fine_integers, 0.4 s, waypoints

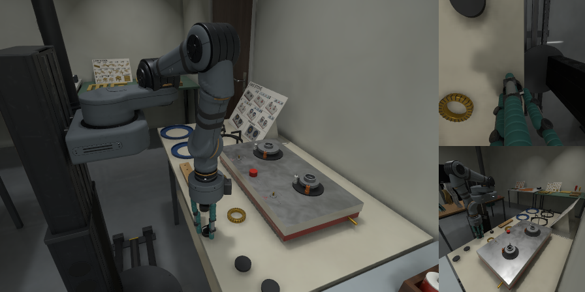R 283 -199 17, 0 0 -100, -78 -63 0, 37. Base. Camera 109 -728 588, 33 83 -45, 93 -37 1
28298,-19883,1732,28332,-13555,59,3673,0,0,0

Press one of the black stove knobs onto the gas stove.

28318,-19887,1660,28342,-13413,-47,52,-14,-1,-4
